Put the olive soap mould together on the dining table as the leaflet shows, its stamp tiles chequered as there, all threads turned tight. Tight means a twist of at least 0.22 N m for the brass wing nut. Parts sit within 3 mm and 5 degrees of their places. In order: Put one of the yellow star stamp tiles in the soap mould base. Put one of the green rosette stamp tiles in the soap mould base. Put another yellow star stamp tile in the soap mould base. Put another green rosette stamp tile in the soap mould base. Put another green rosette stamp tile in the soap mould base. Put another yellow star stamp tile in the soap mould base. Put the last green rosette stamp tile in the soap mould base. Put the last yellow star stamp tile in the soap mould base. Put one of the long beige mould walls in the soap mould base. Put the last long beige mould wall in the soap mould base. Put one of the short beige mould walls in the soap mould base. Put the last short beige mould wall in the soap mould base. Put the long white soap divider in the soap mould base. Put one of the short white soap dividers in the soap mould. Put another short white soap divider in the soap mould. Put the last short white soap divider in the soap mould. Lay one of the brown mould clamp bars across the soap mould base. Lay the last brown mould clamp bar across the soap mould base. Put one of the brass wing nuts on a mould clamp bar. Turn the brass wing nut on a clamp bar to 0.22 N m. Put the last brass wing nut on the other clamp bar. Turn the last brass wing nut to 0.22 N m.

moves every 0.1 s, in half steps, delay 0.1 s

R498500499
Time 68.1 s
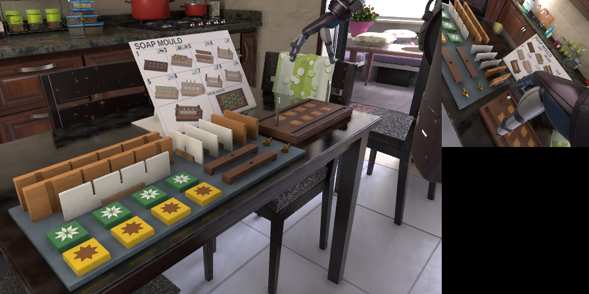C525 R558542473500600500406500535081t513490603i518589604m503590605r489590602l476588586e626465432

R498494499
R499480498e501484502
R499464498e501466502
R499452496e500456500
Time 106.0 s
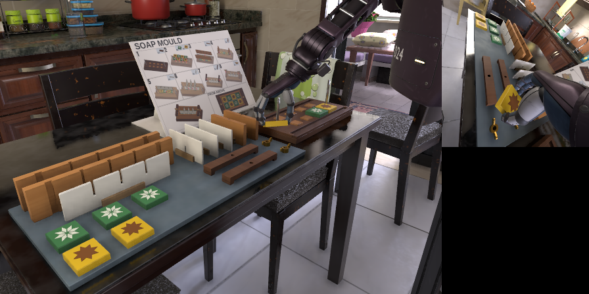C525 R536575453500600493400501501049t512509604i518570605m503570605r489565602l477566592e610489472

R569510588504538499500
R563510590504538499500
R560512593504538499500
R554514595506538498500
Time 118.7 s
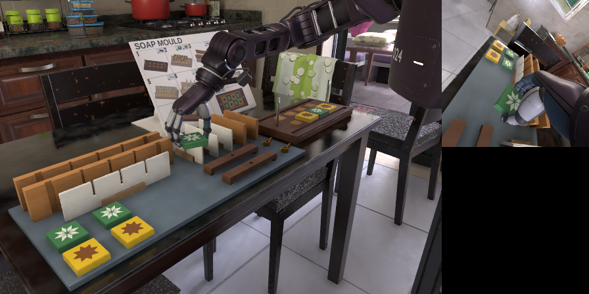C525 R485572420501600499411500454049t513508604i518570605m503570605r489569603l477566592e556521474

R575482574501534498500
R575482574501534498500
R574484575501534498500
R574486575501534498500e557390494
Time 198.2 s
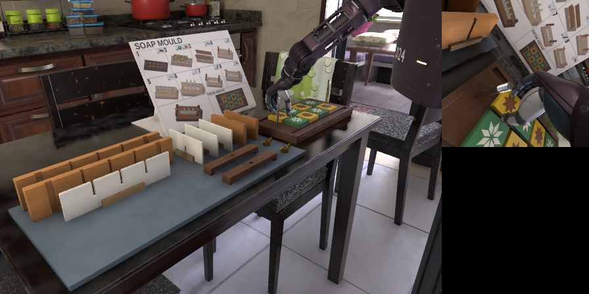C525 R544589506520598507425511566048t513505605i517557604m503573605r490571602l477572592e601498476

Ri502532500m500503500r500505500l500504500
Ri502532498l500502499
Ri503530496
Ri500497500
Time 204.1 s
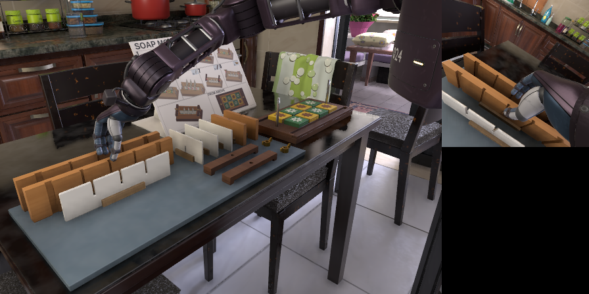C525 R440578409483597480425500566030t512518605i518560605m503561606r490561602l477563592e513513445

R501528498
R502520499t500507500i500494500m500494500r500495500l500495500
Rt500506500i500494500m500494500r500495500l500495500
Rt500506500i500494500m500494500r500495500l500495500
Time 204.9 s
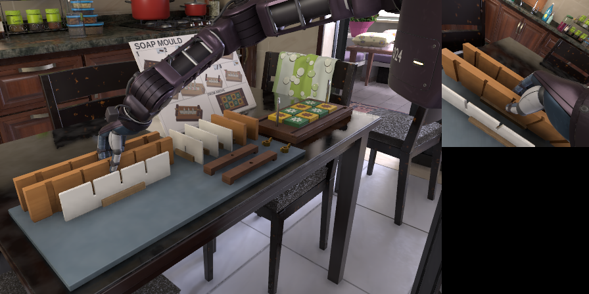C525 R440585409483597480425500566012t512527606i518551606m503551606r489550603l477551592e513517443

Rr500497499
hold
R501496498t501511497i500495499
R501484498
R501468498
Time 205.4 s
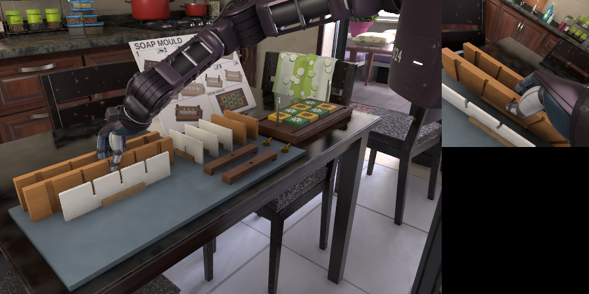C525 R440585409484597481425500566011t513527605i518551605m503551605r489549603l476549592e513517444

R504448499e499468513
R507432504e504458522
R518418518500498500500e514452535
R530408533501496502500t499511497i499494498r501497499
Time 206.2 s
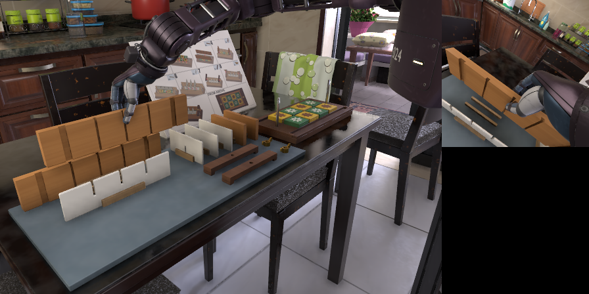C525 R450560420483596480422499563011t513528605i517552606m503551605r490548603l477548592e524503460

R584486576501496502500
R586490575501498502500
R588494575502498501500
R588496573503498503500t498511497
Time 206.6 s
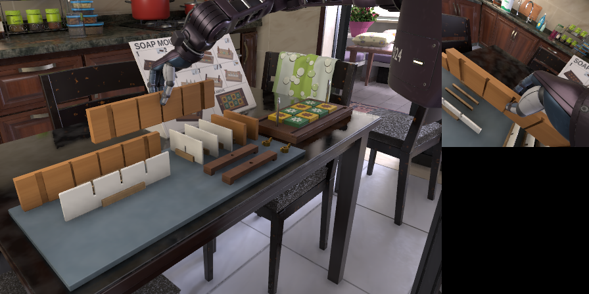C525 R469556439481596480421497561011t513528605i517552606m503551605r490548603l477548592e551500477

R589498570
R589498572502500501500
R589500570505500503500
R586500569e619490493
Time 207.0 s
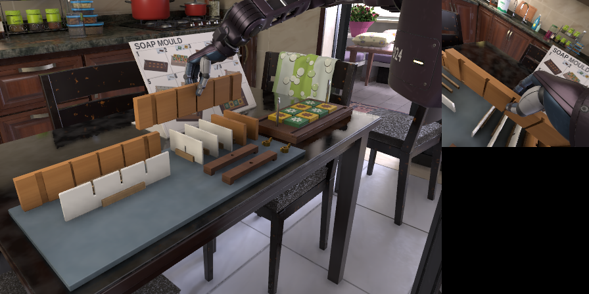C525 R485556453479596482420494560011t513528605i517552606m503551605r490549603l477548592e571499480

R584502569502502501500e615490488
R585502571502502501500e611488481
R586504573502502501500e604484472
R586506575502502501500
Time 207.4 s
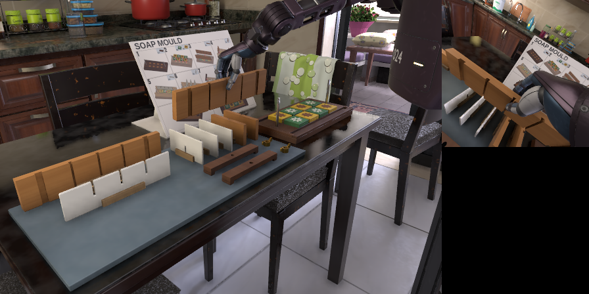C525 R506556471477596484421491561011t513528605i517552606m503551605r490549603l477548592e600496477

R584508576502502501500
R580508577
R577510578t498511496m501499500r500496498
R575510580
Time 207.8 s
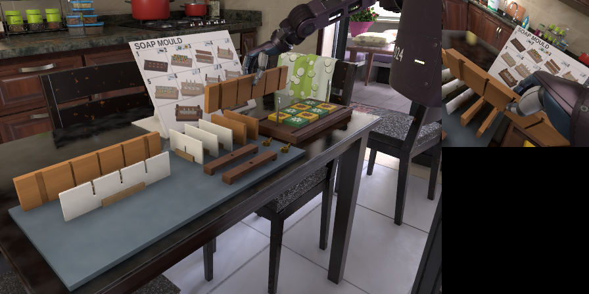C525 R524559488476596485422490561011t513528605i517552606m503551605r490549603l477548592e612487471

R572512583
R571514586501502502500
R567516587e420454519
R565520587498500499500e431494522
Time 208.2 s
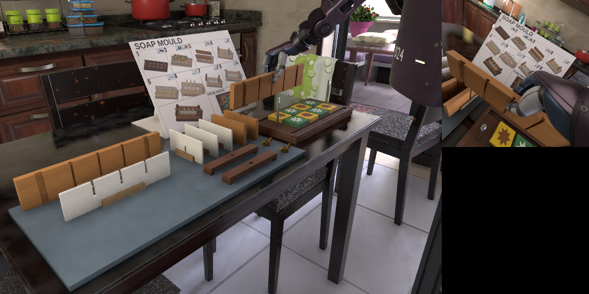C525 R537561505475596486422489562011t512528605i517552606m504551605r489548602l477548592e604474472

R562528584e443528527
R559534581498500499500e453556530
R545540564498500499500
R529542544
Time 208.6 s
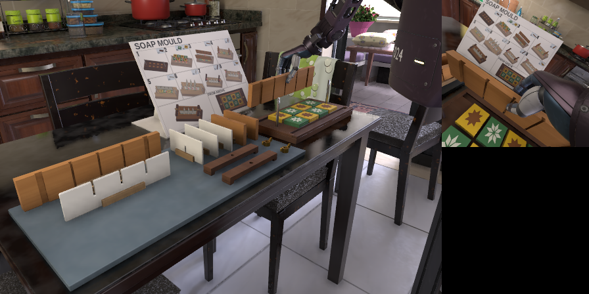C525 R551567524476596483422491562011t512528605i517552606m504551605r489548602l477548592e592478477

R512536521
R501524504
R499514496
R499506498
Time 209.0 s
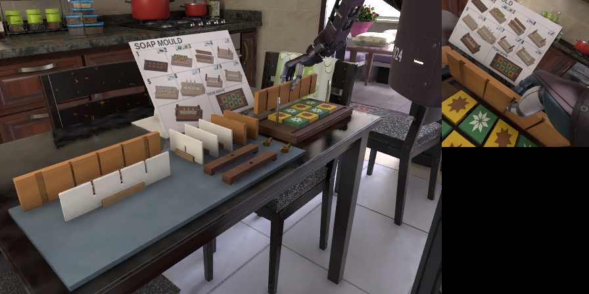C525 R555575530476596482421492561011t512528605i517552606m504551605r489548602l477548592e587488479

hold
hold
hold
hold
hold
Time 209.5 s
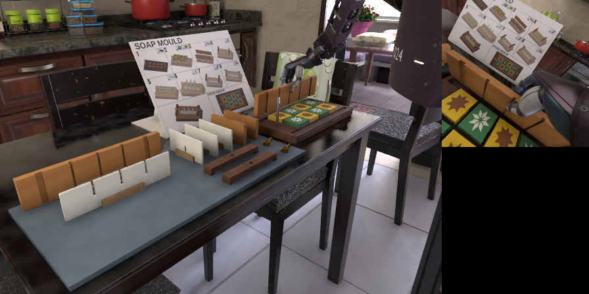C525 R555576530476596483422492562011t512528605i517552606m504551605r489548602l477548592e587489480

R496496495
hold
R497498497
hold
hold
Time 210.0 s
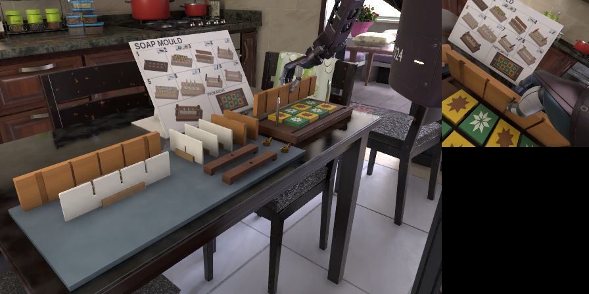C525 R554576530476596483422492562011t512528605i517552606m504551605r489548602l477548592e587489479

hold
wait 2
R501504496499498502500
R502512493500496506500t500511497m499499500
R500514492
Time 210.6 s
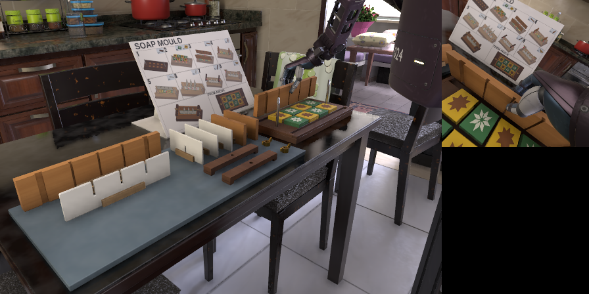C525 R555577530475595482421491561011t512528605i517552606m504551605r489548602l477548592e587489480

R500510494499500504500
R504508491
R505506490500500500500
R505504494
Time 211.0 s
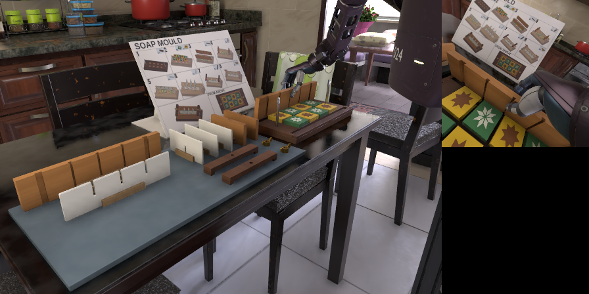C525 R555580528473594482421489560011t512528605i517552606m503551606r489548602l477548592e586493480

R503504497
R502504499
R502502501
R501500502501500498500
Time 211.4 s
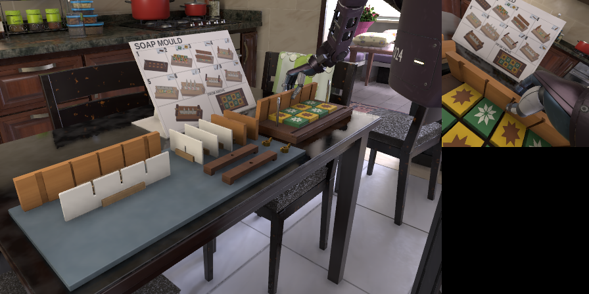C525 R556582528473595482421489560011t512528605i517551606m503551606r489548602l477548592e585494480

R498502499500500494500
R496504499498500492500
R494506500496500493500
R496504499
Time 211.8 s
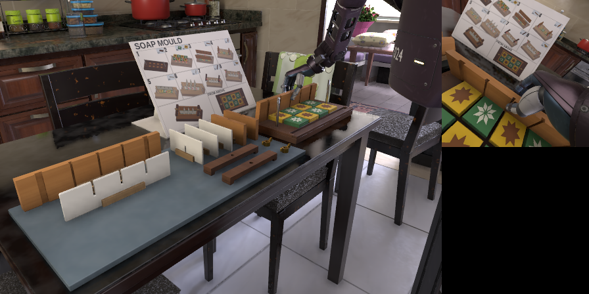C525 R556583529477595481420493560011t513528605i517552606m503551606r489548602l477548592e584495480

R498500499
hold
Rt498510497
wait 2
R499500496t499505499i500497499r501498499
Rt501500500i500499500m500499500r500499500
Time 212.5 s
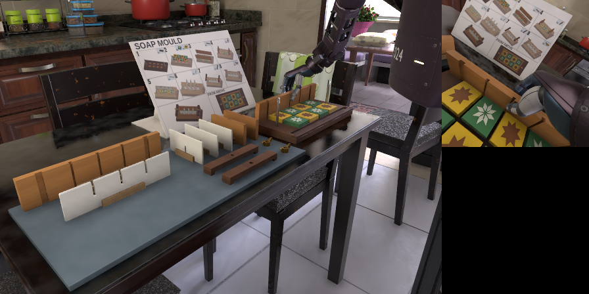C525 R555583529478595480420494560011t512528605i517552606m503551606r489548602l477548592e584495480

Rt500498500i500502500m500502500r500502500l500502500
Rt500496500i500505500m500505500r500504500l500505500
Rt500491499i500510499m500510499r499512500l500510500
Ri500508500m500507500r500511500
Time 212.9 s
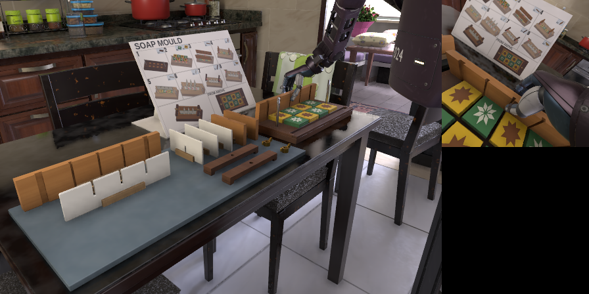C525 R555583529478595480421494560018t513524605i517555606m503554606r489551602l477551592e584495480

Rt500496500i500503500r500507500l500508500
Rt500499500l500505500
Rt500501500
hold
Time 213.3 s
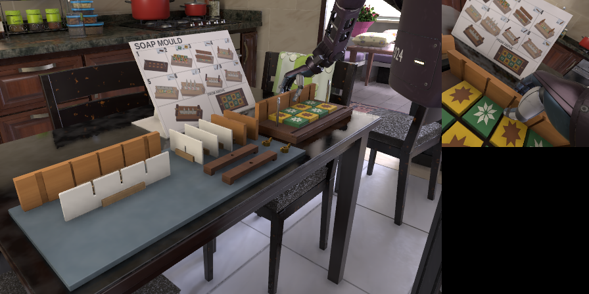C525 R555583529478595480420494560029t513518605i517560605m503560606r489560603l477561592e584495480

Rl500501500
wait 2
R498484499
R498468499t500499500i500501500m501501500r501501500l500501500
R496458495
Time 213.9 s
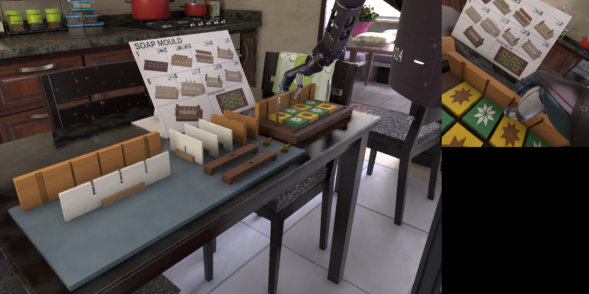C525 R555580529478595480420494560029t513519605i517560605m503560606r489561603l477562592e585492480

R490458486499500498500
R468466470
R444472450499498498500
R429476435499498498500
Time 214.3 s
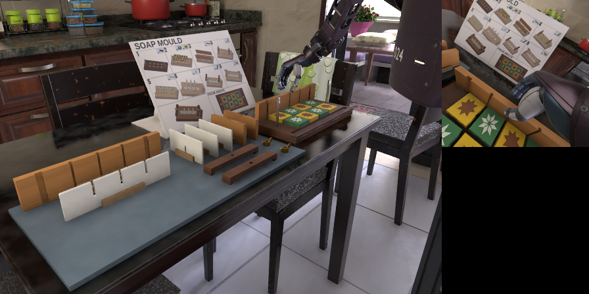C525 R551574525479596480420495560030t513518605i517561605m504561606r490561603l477563592e588485479

R421478429499498498500
R419480428499498498500
R419482428499498498500
R416484426499500498500
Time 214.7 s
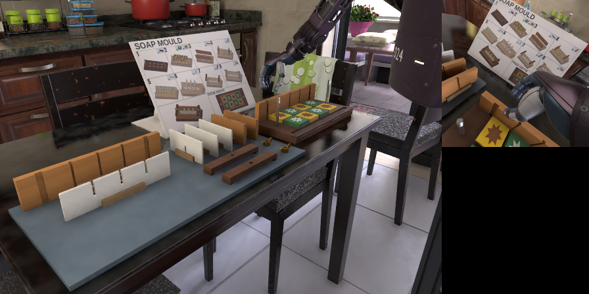C525 R534570510481596480420497559030t513518605i517561605m504561606r490561603l477563592e591477477

R416486426499500498500
R419486428499500498500
R419488428
R417492428
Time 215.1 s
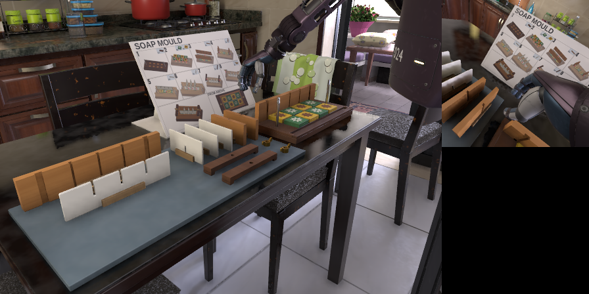C525 R515566492483596479420498559030t513518605i517561605m504561606r490561603l477563592e592483478

R417492428500502500500
R417494428
R415494429502502499500
R415496429502504499500
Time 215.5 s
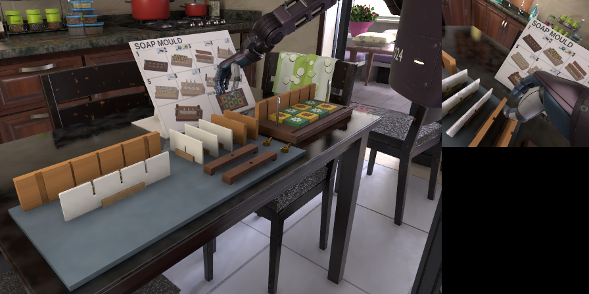C525 R497565477483597480420498561030t513518605i517561605m504561606r490561603l477563592e583493480

R415498429500504500500
R415500429
R417502428500502500500
R417504428500504500500
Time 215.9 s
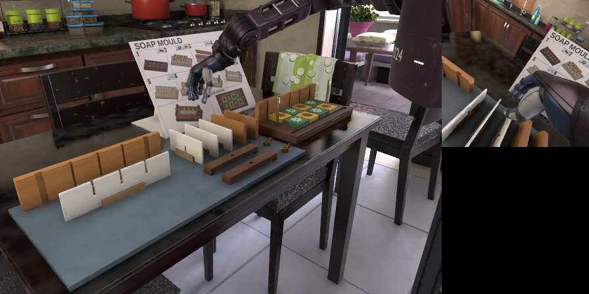C525 R482565464483597480422499562030t513518605i517561605m504561606r490561603l477563592e571501480

R417504428
R418506426500502500500
R418506426500502500500
R418508426
